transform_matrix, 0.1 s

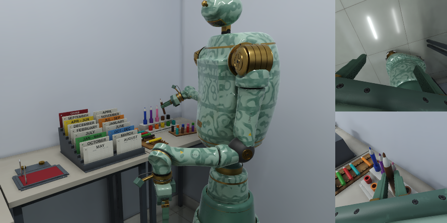R 200 -687 957, 87 -18 -46, -14 -98 11, 15. L 355 247 775, 0 0 -100, 0 -100 0, 110. Base. Camera 474 1032 1321, -17 -96 -23, -98 18 -1
right matrix: 0.474 -0.143 0.869 0.200 0.033 -0.983 -0.180 -0.687 0.880 0.114 -0.461 0.957; gripper: 0.015
left matrix: 1.000 0.000 0.000 0.355 0.000 -1.000 -0.001 0.247 0.000 0.001 -1.000 0.775; gripper: 0.110
base: 0.000 0.000 0.000

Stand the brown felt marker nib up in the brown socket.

right matrix: 0.341 -0.208 0.917 0.188 -0.012 -0.976 -0.216 -0.711 0.940 0.062 -0.335 0.953; gripper: 0.000
left matrix: 1.000 0.000 0.000 0.355 0.000 -1.000 0.000 0.247 0.000 0.000 -1.000 0.775
